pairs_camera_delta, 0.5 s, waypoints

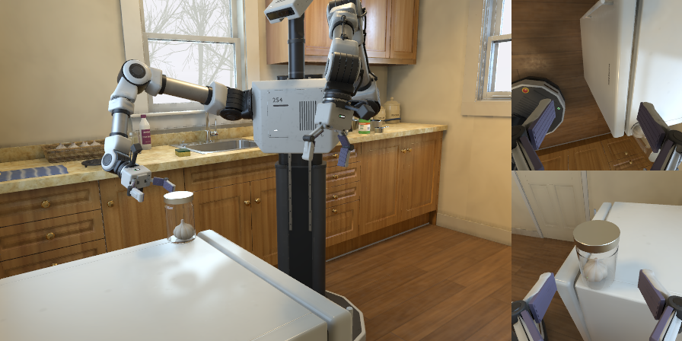R -273 66 1064, 74 41 -53, -63 17 -76, 96. L 160 -16 869, -17 98 4, -84 -13 -52, 96. Camera 1234, -3 -98 -20

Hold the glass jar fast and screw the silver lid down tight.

R: position x=-2 y=-3 z=-1 rotation rx=+0.6 ry=-0.6 rz=+0.6 | L: position x=-1 y=+1 z=+0 rotation rx=-0.2 ry=-0.1 rz=-0.2
